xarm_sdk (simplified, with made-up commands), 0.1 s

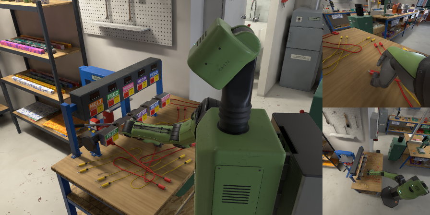R 322 -638 24, -2 -54 -84, -100 4 0, 13, tips 18 27 106, 17 67 108, 6 43 74, -10 40 66. Base. Camera 139 511 855, 12 -87 -47, -99 -11 -3
arm.set_servo_cartesian([321.8, -638.0, 24.1, -179.8, -32.6, -92.4])
arm.set_gripper_position(114)
arm.move_thumb(17.6, 27.3, 106.1)
arm.move_index(17.4, 67.1, 107.8)
arm.move_middle(6.1, 43.3, 73.8)
arm.move_ring(-10.1, 40.2, 65.9)
base.move(0.0, 0.0, 0.0)

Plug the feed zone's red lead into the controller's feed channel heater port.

arm.set_servo_cartesian([322.4, -638.7, 13.4, -179.7, -31.3, -92.8])
arm.move_thumb(17.3, 27.7, 106.1)
arm.move_middle(6.0, 43.6, 73.2)
arm.move_ring(-10.1, 40.2, 66.0)
